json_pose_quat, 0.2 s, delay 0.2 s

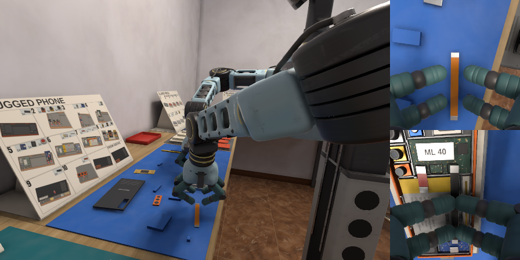R 386 -6 15, 0 0 -100, 100 -6 0, 0, tips 19 -6 109, 19 7 109, -19 7 109, -19 -7 109. L 322 203 30, 6 -30 -95, -98 -20 0, 15, tips 19 15 109, 19 -15 109, -19 -16 109, -19 16 109. Base. Camera 238 708 326, 20 -96 -21, -97 -21 6
{"right": {"position": [0.386, -0.006, 0.015], "rotation": [0.001, -0.727, -0.687, -0.001], "gripper": 0.000, "thumb": [0.019, -0.006, 0.109], "index": [0.019, 0.007, 0.109], "middle": [-0.019, 0.007, 0.109], "ring": [-0.019, -0.007, 0.109]}, "left": {"position": [0.322, 0.203, 0.030], "rotation": [0.096, 0.764, -0.627, 0.119], "gripper": 0.015, "thumb": [0.019, 0.015, 0.109], "index": [0.019, -0.015, 0.109], "middle": [-0.019, -0.016, 0.109], "ring": [-0.019, 0.016, 0.109]}, "base": [0.000, 0.000, 0.000]}

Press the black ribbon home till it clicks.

{"right": {"position": [0.386, -0.006, 0.008], "rotation": [0.001, -0.729, -0.685, 0.000], "gripper": 0.001, "thumb": [0.019, 0.006, 0.098], "index": [0.019, -0.011, 0.093], "middle": [-0.019, -0.011, 0.092], "ring": [-0.019, 0.012, 0.092]}, "left": {"position": [0.323, 0.203, 0.030], "thumb": [0.019, 0.016, 0.109], "index": [0.019, -0.016, 0.109], "ring": [-0.019, 0.016, 0.108]}}
